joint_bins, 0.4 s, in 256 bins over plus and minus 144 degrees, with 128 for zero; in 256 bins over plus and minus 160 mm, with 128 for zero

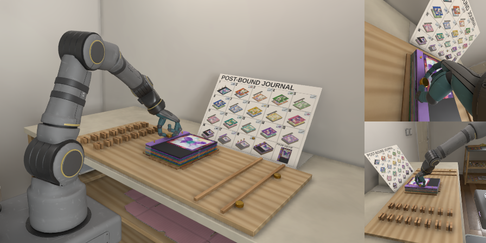R joints -14 16 3 104 -44 45 80, 525 62 887, -1 0 -100, 81 -59 -1, 11, tips 15 23 91, 15 55 92, 6 38 53. Torso joints 440. Base. Camera -265 -634 1254, 75 60 -28, 64 -77 5

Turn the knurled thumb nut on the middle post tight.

150 127 143 130 161 115 67 47 128 127 128 127 130 128 128 127 132 128 128 128 128
